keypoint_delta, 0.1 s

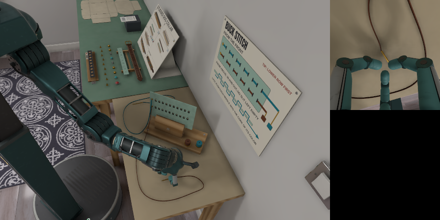R 54 866 429, 0 100 0, -66 0 -75, 16, tips 0 -16 136, 14 8 136, -14 8 136. Base. Camera 889, 3 74 67, 100 -4 0

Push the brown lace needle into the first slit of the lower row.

R503516498504500504497500497t500500500i500501500m500500500 B500500500
